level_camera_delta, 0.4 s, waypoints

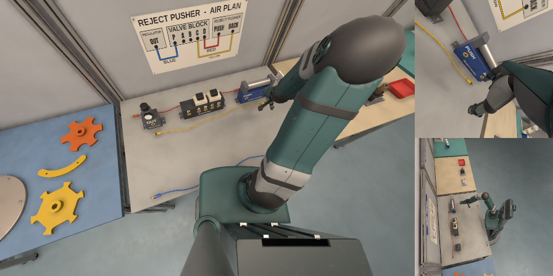R 338 635 531, 40 91 7, -17 0 98, 48, tips 15 3 124, 16 90 125, 6 44 75. Base. Head 0 64. Camera 1628, 0 90 44, 100 0 0

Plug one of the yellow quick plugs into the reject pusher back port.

R530586567501501499499t500500500i500500500m500500500 B500500500
